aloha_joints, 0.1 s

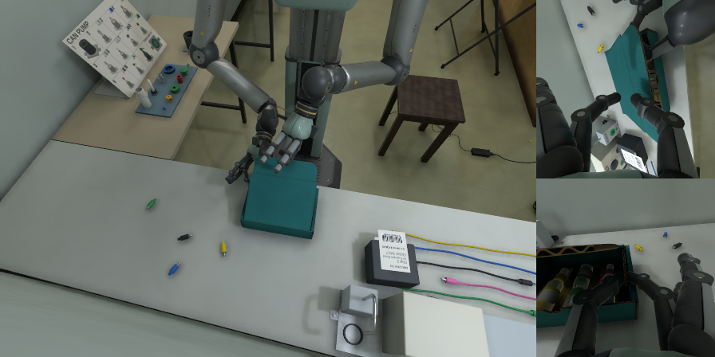R joints 19 24 -91 83 73 -28 125, 529 -103 80, 97 0 -25, -1 -100 0, 0, tips 0 -9 144, 23 79 145, 0 7 146, -23 84 143. L joints 4 11 -42 118 16 -78 6, 499 -3 190, 56 -24 -79, -73 31 -61, 13, tips 0 16 145, 23 -103 129, 0 -15 146, -23 -101 131. Torso joints 886. Base. Camera 939 74 837, -49 -15 -86, -22 97 -4
[0.067, 0.191, -0.739, 2.066, 0.274, -1.365, 0.111, 0.10, 0.000, 0.016, 0.145, 0.023, -0.103, 0.129, 0.000, -0.015, 0.146, -0.023, -0.101, 0.131, 0.326, 0.418, -1.582, 1.454, 1.266, -0.492, 2.186, 0.00, 0.000, -0.009, 0.144, 0.023, 0.079, 0.145, 0.000, 0.007, 0.146, -0.023, 0.084, 0.143, 0.886, 0.000, 0.000, 0.000]

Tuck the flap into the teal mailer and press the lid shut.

[0.063, 0.187, -0.733, 2.066, 0.271, -1.364, 0.108, 0.10, 0.000, 0.016, 0.145, 0.023, -0.103, 0.129, 0.000, -0.014, 0.146, -0.023, -0.103, 0.128, 0.326, 0.417, -1.582, 1.454, 1.265, -0.494, 2.186, 0.00, 0.000, 0.001, 0.140, 0.023, 0.080, 0.144, 0.000, -0.006, 0.140, -0.023, 0.089, 0.140, 0.886, 0.000, 0.000, 0.000]
